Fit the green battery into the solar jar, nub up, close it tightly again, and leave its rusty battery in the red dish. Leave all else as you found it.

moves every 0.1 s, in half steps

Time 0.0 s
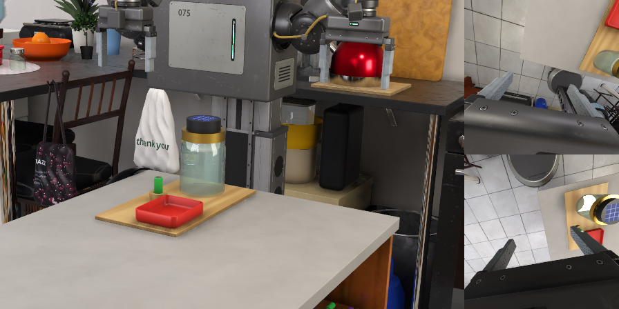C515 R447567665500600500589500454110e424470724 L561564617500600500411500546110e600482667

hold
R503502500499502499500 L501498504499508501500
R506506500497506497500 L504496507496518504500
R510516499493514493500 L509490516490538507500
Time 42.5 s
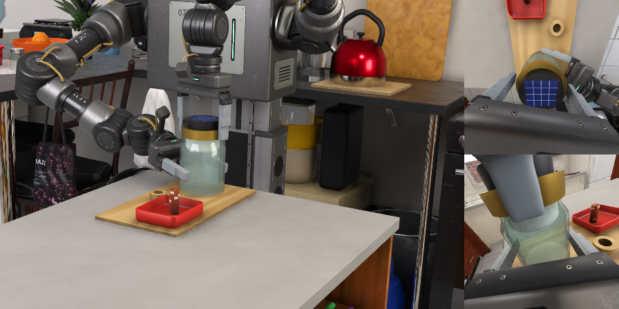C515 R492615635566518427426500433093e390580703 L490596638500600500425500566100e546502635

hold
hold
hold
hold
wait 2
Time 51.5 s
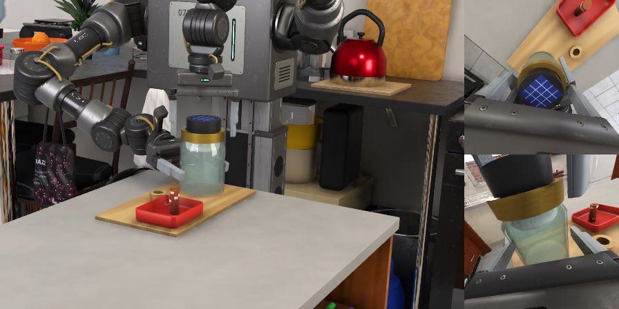C515 R491614636567518428426500432110e388579704 L490595638500600500400500493110e545496638

R459492547 L499420501
R443486562 L513404494
R435478569e432486550 L539412484
R438470569e431476552 L554434476
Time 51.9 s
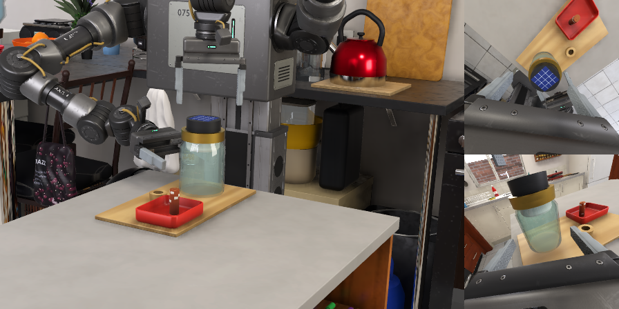C515 R480611649566518427426500433110e377578712 L494577636499600500400499493110e552488644

R446462562e436470549 L548462476
R458464549e451474541 L532482482
R470472532e467482529
R482486519e484488515 L501498499
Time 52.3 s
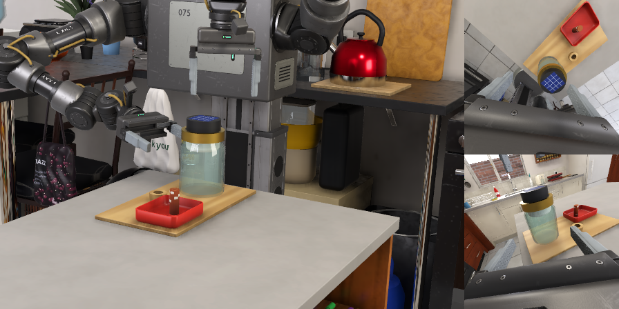C515 R472605658567518427426500432110e367573720 L499574633499600500400499493110e559485646

hold
hold
hold
hold
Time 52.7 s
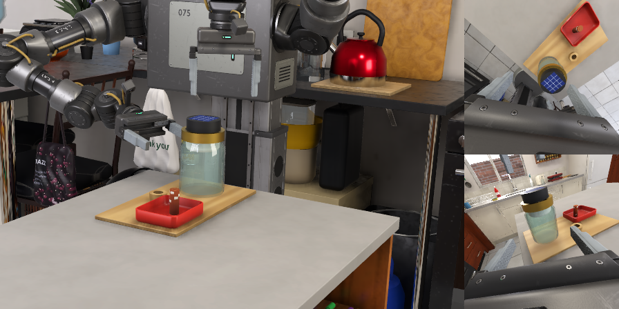C515 R472605658567518428426500432110e366572721 L500574633500600500400500493110e559485646

hold
hold
hold
hold
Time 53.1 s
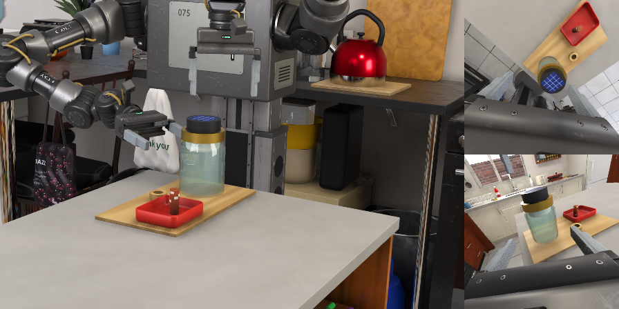C515 R471605658567517428426500432110e366572721 L499574633500600500400500493110e559485646

hold
hold
hold
hold
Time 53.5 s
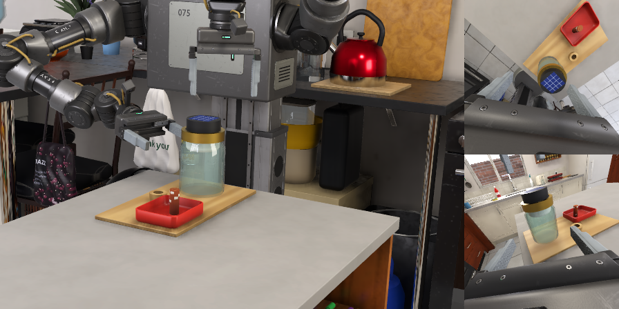C515 R471605658567517428426500432110e366572721 L499574633500600500400500493110e559485646

hold
hold
hold
hold
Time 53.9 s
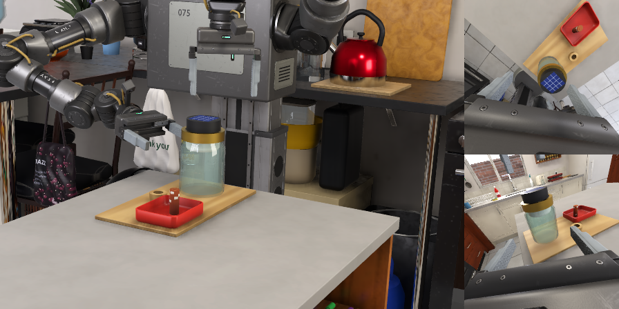C515 R471605658567518428426500432110e366572721 L499574633500600500400500493110e559485646

done
